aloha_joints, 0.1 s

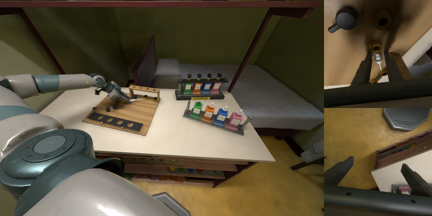R joints 117 58 -92 127 -66 98 -109, 438 -282 258, 0 0 -100, 0 100 0, 128. L joints 71 98 -89 107 -82 39 144, 500 602 31, 52 -20 -83, 58 80 17, 33. Torso joints 686. Base. Head 34 44. Camera 122 47 555, 59 40 -70, 56 -83 0
[1.239, 1.718, -1.553, 1.863, -1.432, 0.685, 2.512, 0.25, 2.046, 1.013, -1.602, 2.216, -1.144, 1.712, -1.911, 1.00, 0.686, 0.000, 0.000, 0.000, 0.594, 0.769]

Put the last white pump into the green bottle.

[1.238, 1.716, -1.553, 1.863, -1.434, 0.685, 2.515, 0.25, 2.046, 1.012, -1.603, 2.216, -1.144, 1.712, -1.911, 1.00, 0.686, 0.000, 0.000, 0.000, 0.593, 0.769]
